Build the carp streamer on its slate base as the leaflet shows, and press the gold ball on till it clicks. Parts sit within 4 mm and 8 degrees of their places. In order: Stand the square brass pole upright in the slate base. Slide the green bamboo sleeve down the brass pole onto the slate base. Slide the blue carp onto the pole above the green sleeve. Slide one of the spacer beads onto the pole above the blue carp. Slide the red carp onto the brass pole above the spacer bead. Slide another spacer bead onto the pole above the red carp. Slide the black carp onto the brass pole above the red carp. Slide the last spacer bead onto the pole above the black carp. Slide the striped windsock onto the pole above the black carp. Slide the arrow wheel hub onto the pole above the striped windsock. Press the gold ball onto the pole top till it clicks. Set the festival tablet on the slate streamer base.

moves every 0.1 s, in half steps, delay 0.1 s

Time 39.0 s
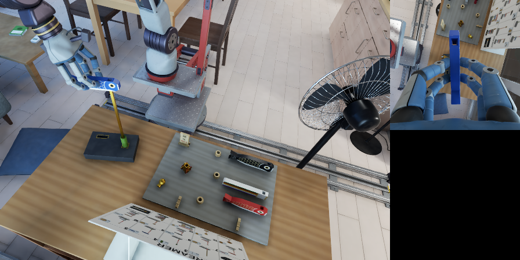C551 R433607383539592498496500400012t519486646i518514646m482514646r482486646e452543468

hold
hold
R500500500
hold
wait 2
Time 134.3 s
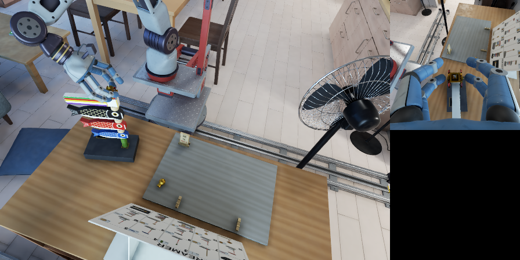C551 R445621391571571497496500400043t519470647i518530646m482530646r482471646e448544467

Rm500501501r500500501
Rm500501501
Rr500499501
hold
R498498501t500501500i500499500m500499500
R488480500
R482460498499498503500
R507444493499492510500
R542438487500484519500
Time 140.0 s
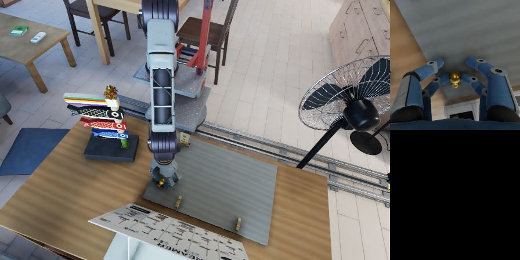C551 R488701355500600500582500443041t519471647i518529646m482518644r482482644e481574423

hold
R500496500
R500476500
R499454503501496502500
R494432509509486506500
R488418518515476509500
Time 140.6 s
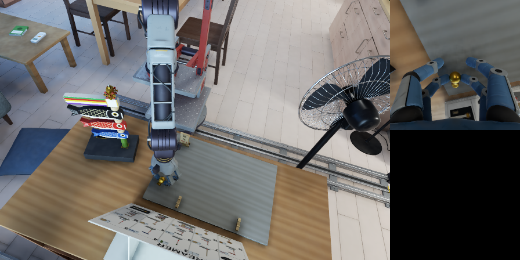C551 R488696355500600500583500444041t519471647i518529646m482518644r482482644e480571426

R482414524521466515500
R478416529526458519500
R476416530527456520500
R476416530529454519500
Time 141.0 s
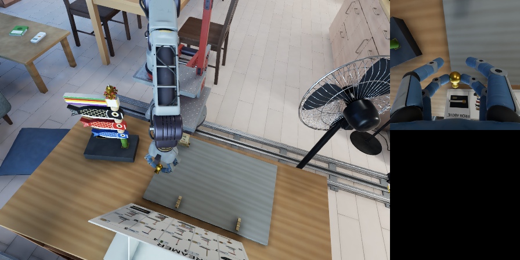C551 R484678361488598513593516466041t519471647i518529646m482518644r482482644e481565431

R477416527529454519500
R477418527529454519500
R477416527530454521500
R477418524530454521500
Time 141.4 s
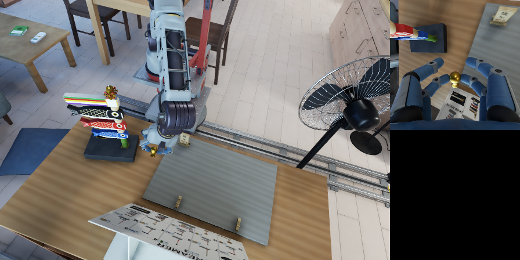C551 R478657368465590526594534509041t519471647i518529646m482518644r482482644e485561437

R476418522530454521500
R476418522530454521500
R475420524530456521500
R472422523530458521500
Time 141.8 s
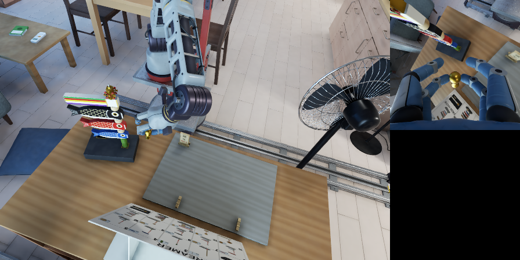C551 R473641373445579529581540543041t519471647i518529646m482518644r482482644e487558441

R469426522531458523500
R466428522532458524500
R464430521535460525500
R461436521535462525500
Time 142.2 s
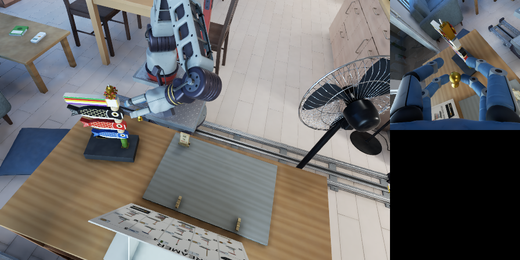C551 R465624378425562524555537575041t519471647i518529646m482518644r482482644e488553448

R455442519536464527500
R449446521536466529500
R445454521536470529500
R443460523536472529500
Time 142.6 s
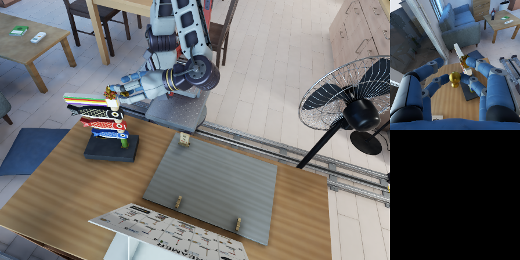C551 R455610382410540515525522594041t519471647i518529646m482518644r482482644e487548456

R445474519532478527500
R455484515524484523500
R472492509514490515500
R488496503
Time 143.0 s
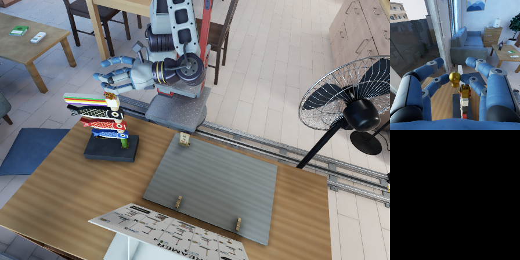C551 R443603386402519506506502600041t519471647i518529646m482518644r482482644e484544461

R496500500501500502500
hold
hold
hold
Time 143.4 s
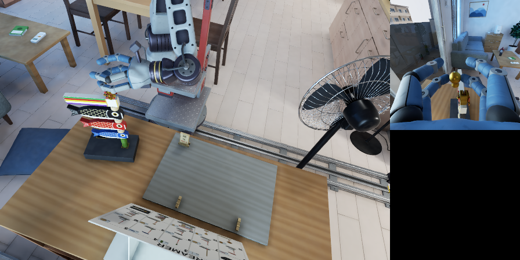C551 R441602386401516505505500600041t519471647i518529646m482518644r482482644e483544462

hold
R504506514
R509514528501500497500
R507516526
R503520515
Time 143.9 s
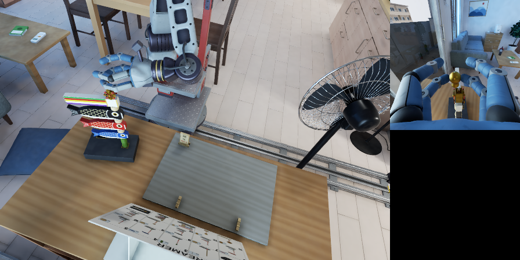C551 R442604390402517504505500600041t519471647i518529646m482518644r482482644e483543463

R502522506
R501518502
R500510500
R500504500
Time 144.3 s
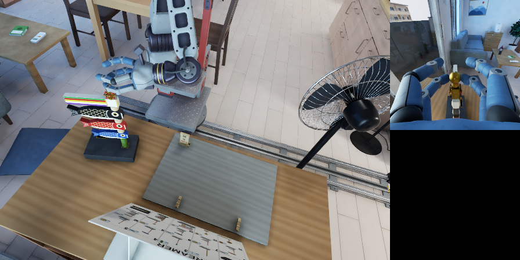C551 R443608391402517505505500600041t519471647i518529646m482518644r482482644e484544463

hold
hold
Rm500502499r500497499
Rr500498499
Rm500502499r500498499
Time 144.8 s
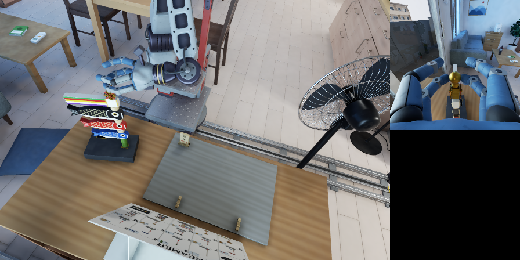C551 R443608391402517505505500600041t519471647i518529646m482518644r482481644e484544463

Rm500503500r500497500
Rm500506501r500494501
hold
Rm500504501r500498501
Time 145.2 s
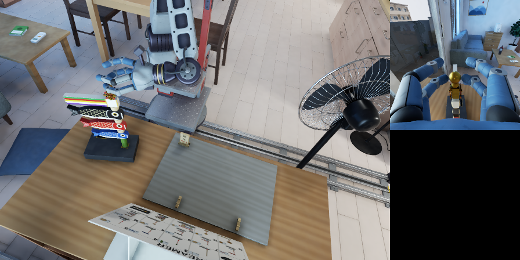C551 R443609391402517505505500600041t519471647i518529646m482522643r482477643e484544463

hold
Rm500501501r500500501
hold
Rm500500501
Rm500500501r500499501
R500498500t500502500i500498500m500502502r500498502
R500486500t500506499i500495500m500498501r500502501
R500474500t500506500m500496501r500503501
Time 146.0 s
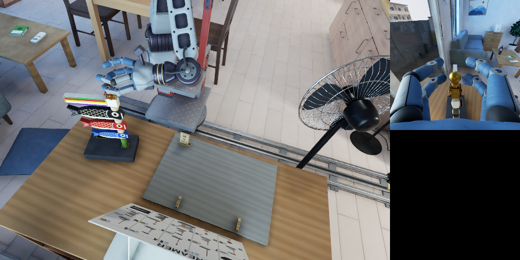C551 R443608391402517505505500600039t519473647i518528646m482527646r482473646e484543463

R500472500t500505500i500495500r500504500
R499476498t500505500i500495500m500495500r500504500
R499484498t500505500i500495500m500495500r500505500
R500492500t500505500i500495500m500495500
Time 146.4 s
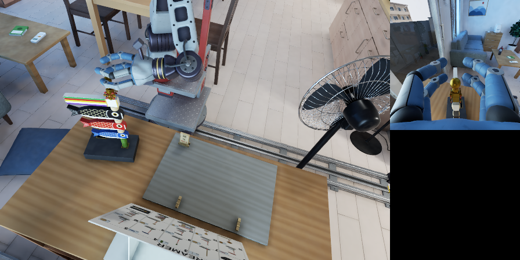C551 R443603391402517505505500600028t519479647i518523646m482523647r482477646e483543465

R500498500t500505500i500495500m500495500r500504500
R500502500t500505500i500495500m500495500r500505500
R500506500t500505500i500495500m500495500
R500506500t500505500i500495500m500495500r500505500
